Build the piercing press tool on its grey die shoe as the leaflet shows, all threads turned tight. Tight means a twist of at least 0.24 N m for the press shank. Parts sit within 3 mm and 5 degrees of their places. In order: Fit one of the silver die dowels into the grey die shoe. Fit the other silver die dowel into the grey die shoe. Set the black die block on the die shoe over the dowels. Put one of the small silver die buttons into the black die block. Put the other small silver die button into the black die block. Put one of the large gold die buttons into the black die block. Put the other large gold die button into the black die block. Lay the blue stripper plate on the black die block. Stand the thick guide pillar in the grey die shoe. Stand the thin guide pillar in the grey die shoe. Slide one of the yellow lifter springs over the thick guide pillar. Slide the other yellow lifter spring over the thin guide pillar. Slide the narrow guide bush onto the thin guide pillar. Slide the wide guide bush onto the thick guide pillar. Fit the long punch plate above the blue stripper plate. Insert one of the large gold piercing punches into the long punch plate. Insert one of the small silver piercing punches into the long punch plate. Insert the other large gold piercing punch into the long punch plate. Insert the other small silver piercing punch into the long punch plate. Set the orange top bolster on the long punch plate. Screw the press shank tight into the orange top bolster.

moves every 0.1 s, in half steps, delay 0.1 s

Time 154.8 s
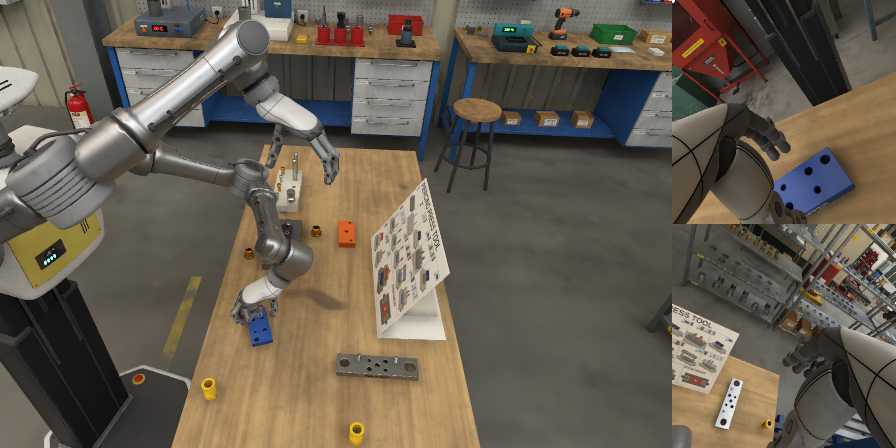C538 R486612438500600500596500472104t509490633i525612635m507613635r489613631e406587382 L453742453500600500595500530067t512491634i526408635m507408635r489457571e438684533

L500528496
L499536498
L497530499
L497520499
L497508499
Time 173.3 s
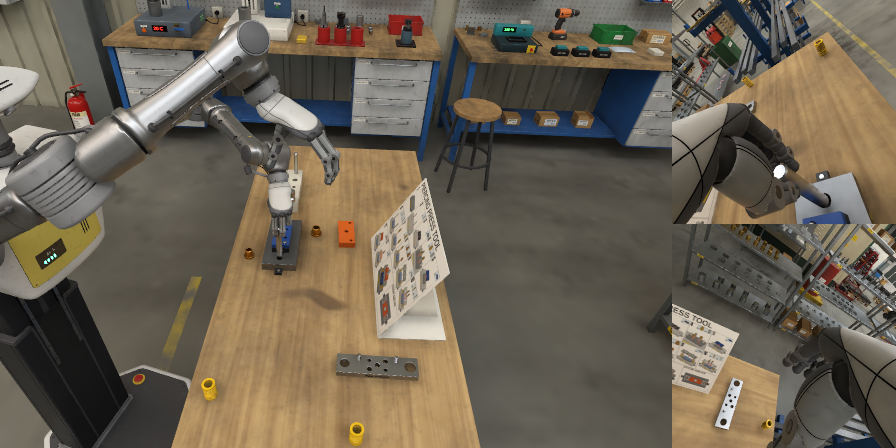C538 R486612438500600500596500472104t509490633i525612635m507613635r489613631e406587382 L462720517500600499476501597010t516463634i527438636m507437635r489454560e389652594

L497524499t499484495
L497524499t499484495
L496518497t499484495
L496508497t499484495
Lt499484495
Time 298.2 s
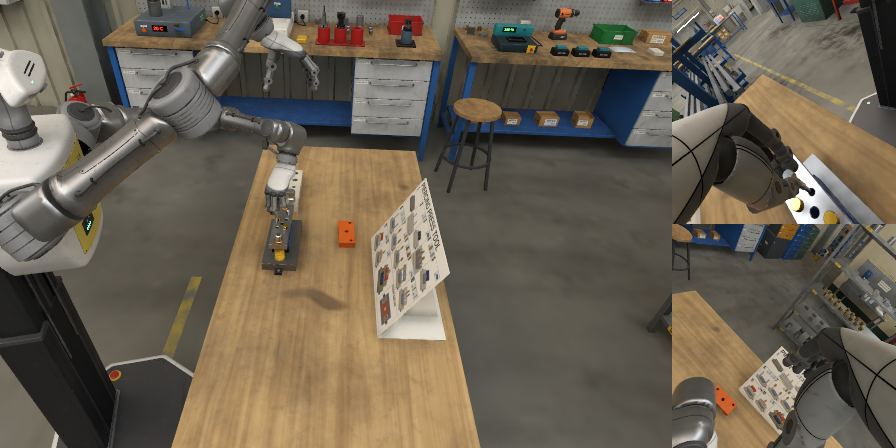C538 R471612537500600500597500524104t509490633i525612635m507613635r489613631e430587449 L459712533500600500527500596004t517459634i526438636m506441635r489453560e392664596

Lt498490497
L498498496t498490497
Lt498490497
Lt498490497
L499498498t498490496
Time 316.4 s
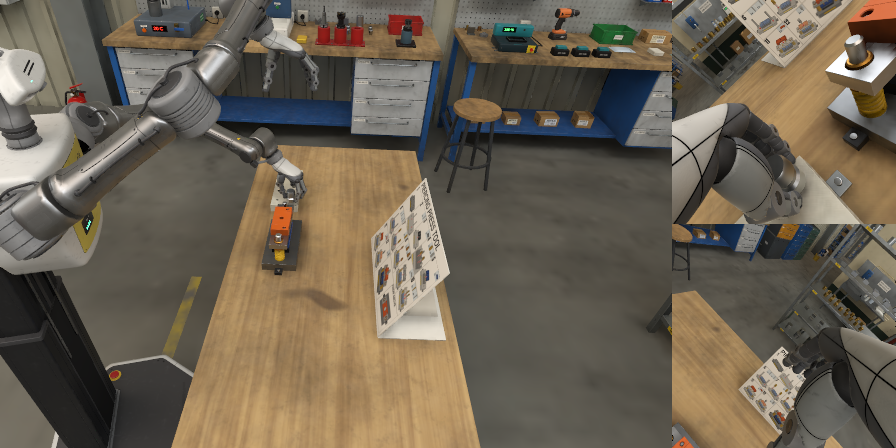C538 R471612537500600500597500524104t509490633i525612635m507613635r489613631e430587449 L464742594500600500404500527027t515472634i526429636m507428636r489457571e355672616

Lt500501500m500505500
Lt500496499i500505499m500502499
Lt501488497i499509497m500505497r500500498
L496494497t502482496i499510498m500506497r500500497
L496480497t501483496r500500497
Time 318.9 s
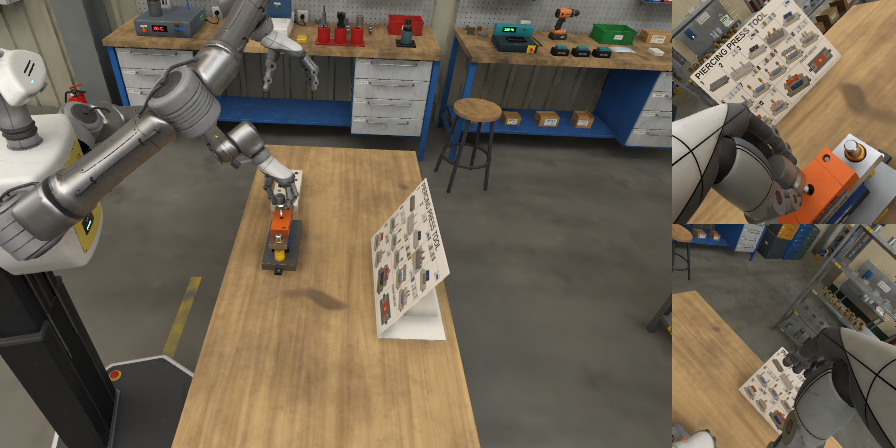C538 R471612537500600500597500524104t509490633i525612635m507613635r489613631e430587449 L462709539500600500404500527024t515471634i526431636m506431635r489453560e374668608

Lt501479493
Lt501479493
L499496498t501479493
Lt501479494
Lt501479494
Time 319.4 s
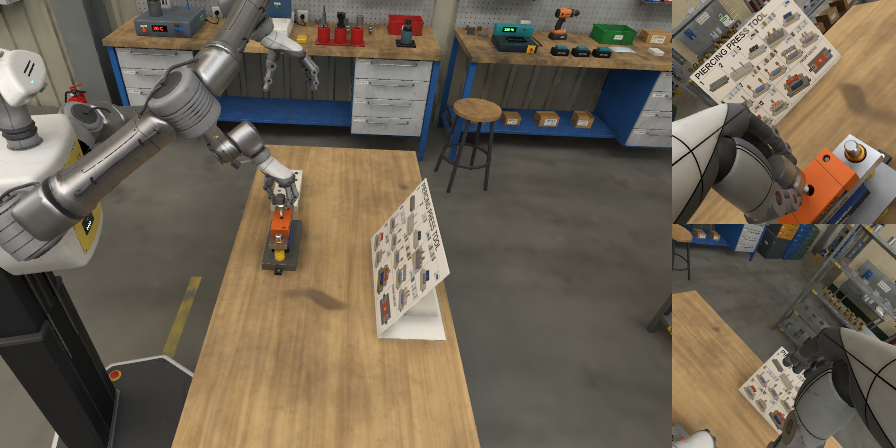C538 R471612537500600500597500524104t509490633i525612635m507613635r489613631e430587449 L462709539500600500404500527024t515471634i526431636m506431635r489453560e374668608

Lt501479494
Lt501479494
L498502496498500501500t501479494
L500510496t501479494
L498520496497500499500t501479494
L498526496497500499500t501479494
L498528496t501479494
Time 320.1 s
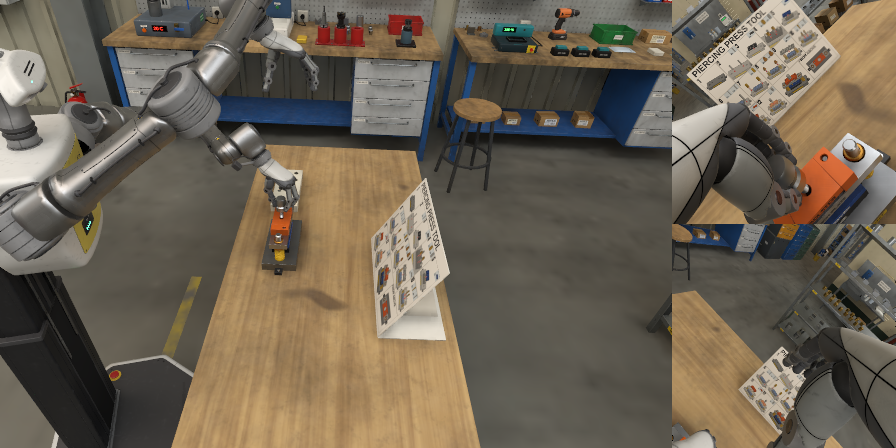C538 R471612537500600500597500524104t509490633i525612635m507613635r489613631e430587449 L462712539500600498404501527024t515471634i526431636m506431635r489453560e373671608

L498526496t501479494
L498516496t501479494
L496506497t501479494
Lt501478494i497513496
Lt501478494
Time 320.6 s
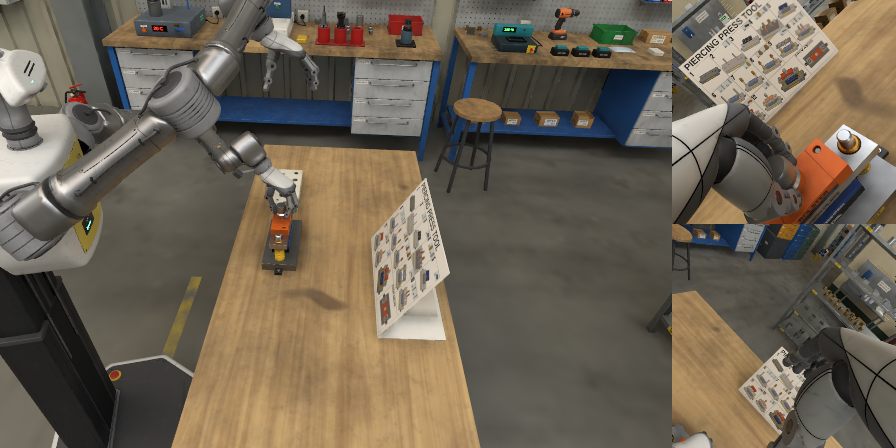C538 R471612537500600500597500524104t509490633i525612635m507613635r489613631e430587449 L462717538500600498404501527024t515471634i525431636m506431635r489453560e373673607

Lt501479493m501508497
Lt500481494i498512496m501506498
L498496496504502500500t500483495i499511496
L498496496504512500500t500484495m500505498
L498496496502532499500t500484495
L496496497500554500500t500482495m500506498
L497496499500572500500t500480495i497512497
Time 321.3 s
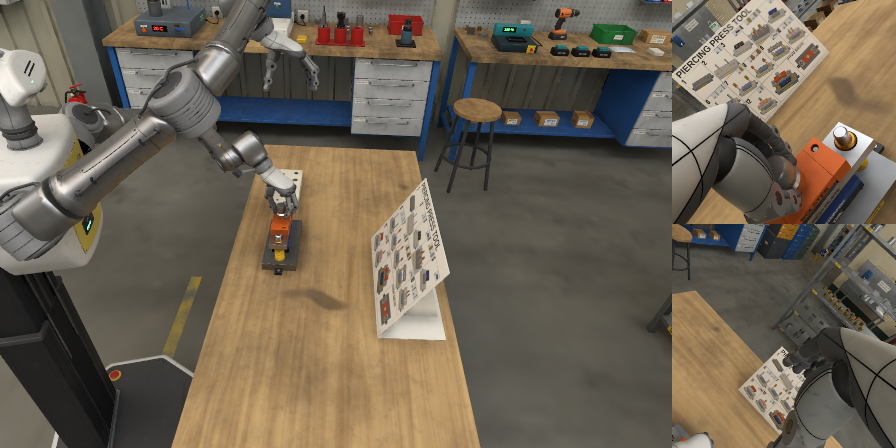C538 R472612537500600500597500524104t509490633i525612635m507613635r489613631e430587449 L462718539500600500410500543024t515471634i526431635m507431635r489453560e373669609

L497496499500582500500t500480495m500507498
L498496501500582500500t500480494
L498498501500584500500t500481495i498513496
L500498500500588500500t500483495i498512496m500507497
L500498500500594500500t499485496m500506498
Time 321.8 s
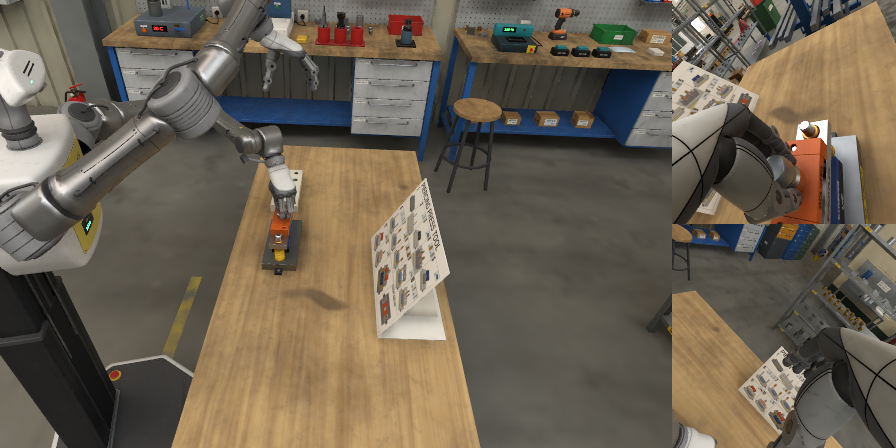C538 R471612537500600500597500524104t509490633i525612635m507613635r489613631e430587449 L462718539501600500462500593024t515470634i526430636m507430636r489453560e381659606

L500496500501600502500t499486496i498511496
L500496500501602502500t499486496
L500498500501602502500t499485495i498513496m500507497
L500496500503592501500t500483495i498514496m500508497
L500496500503572501500t500482495m500509497
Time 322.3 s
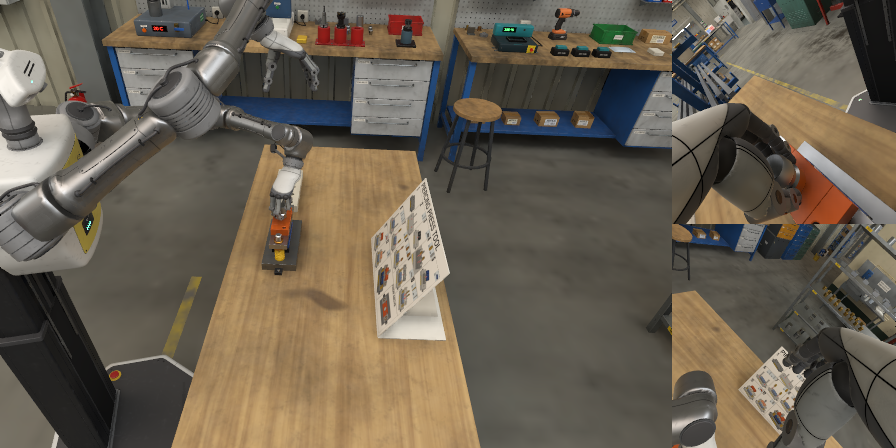C538 R472612537500600500597500524104t509490633i525612635m507613635r489613631e430587449 L462718539501600498550501587024t515470634i526429636m507429636r489453560e399661590

L500496500503546501500t500482495e541492451
Lt500482495
Lt500483495i497515496
L498496501503500501500t500482495
Lt500482495
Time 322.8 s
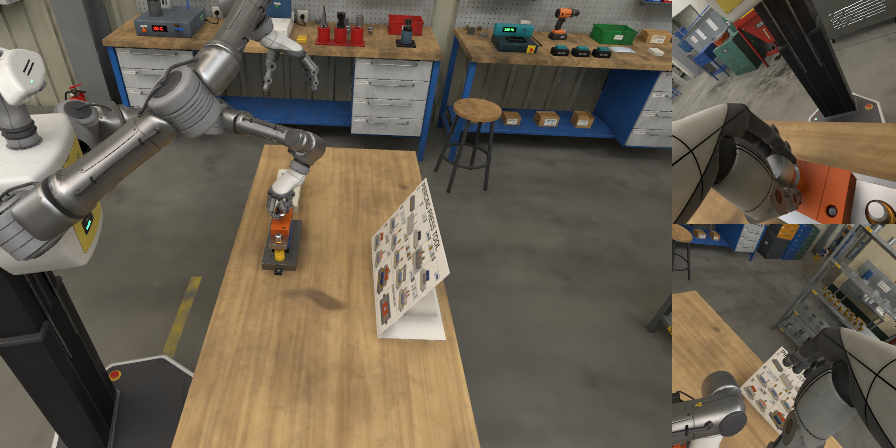C538 R471612537500600500597500524104t509490633i525612635m507613635r489613631e430587449 L462718539500600498572501570024t515470634i526430636m507429636r489453560e403660585

Lt499483495i498514496
L500498500t500491498i499507498m500504498
Lt500499500i499500500m500500501
L500498500502488499500t500501500i500499500m500499500
L498498501502468499500
L498498501502440499500t500501499i500500499m500500499e466504541
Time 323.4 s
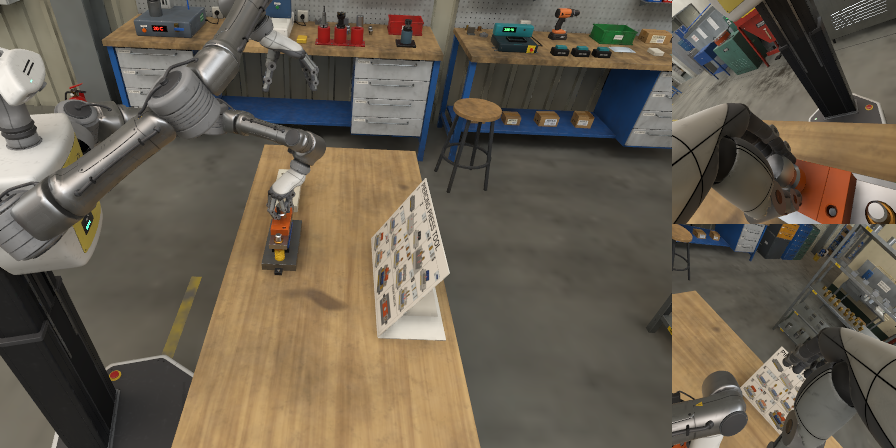C538 R471612537500600500597500524104t509490633i525612635m507613635r489613631e430587449 L462718539500600499567501574027t515471634i526427636m507427636r489453560e401660587

L497498499502414499500t500501500i499500500m500500499
L496498500500398500500t499505500i499496499m500496499r500500501
L496498500499394498500t499505500i499494499m500493499r500502505e425502570
L495498498499396498500i499494499m500495500r500501505
L496498495497400499500t500501500i500498500m500499500r500501506
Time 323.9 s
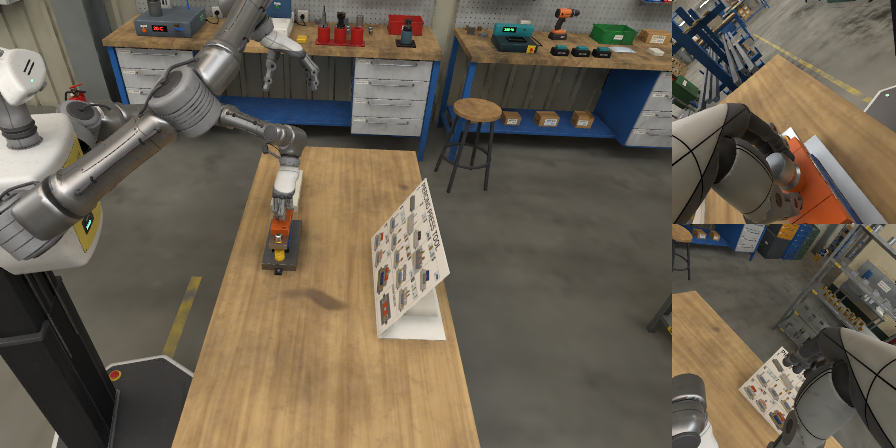C538 R471612538500600500597500524104t509490633i525612635m507613635r489613631e430587449 L463718539500600501491499600037t514476634i525422635m507422635r489454563e384659604

L496498495497406499500i500501500r500501505
L496498495499412498500r500502505
L497498493498414496500
L497500493498414496500r500501502
L497500495501408497500
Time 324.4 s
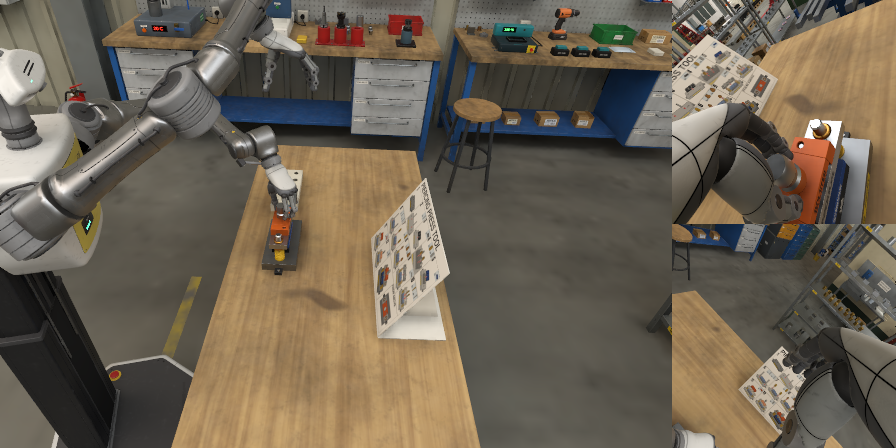C538 R471612537500600500597500524104t509490633i525612635m507613635r489613631e430587449 L462717539499600500420499561038t514476634i525422635m507422635r489457570e374664610

L500500496501400497500
L499498494501394497500
L499498494502394499500
L499498494502404499500
L500498496504426498500
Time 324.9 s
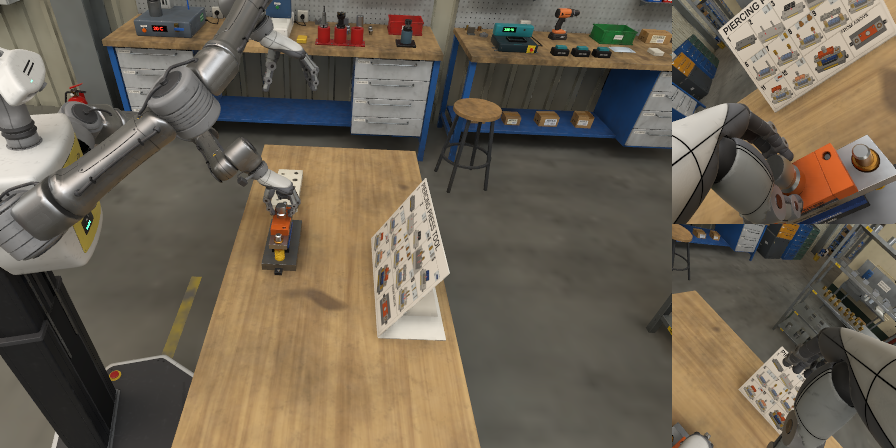C538 R471612537500600500597500524104t509490633i525612635m507613635r489613631e430587449 L462718538500600499403499474038t514476634i525422635m507422635r489457571e381680598

L498498496504452500500e536516460
L498496496503478501500
hold
L497498499502498499500
hold
